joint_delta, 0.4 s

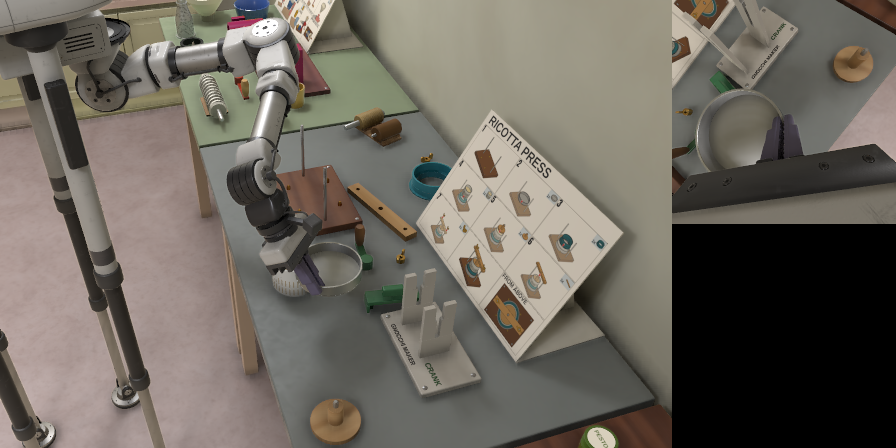R joints 31 105 100 101 107 72 -84, 384 -595 126, 29 -41 -87, -81 -59 1, 3. Torso joints 683. Base. Camera -62 -1362 989, 42 65 -63, 85 -53 0

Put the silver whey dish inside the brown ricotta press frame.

R353535415606457543522497 B500500500
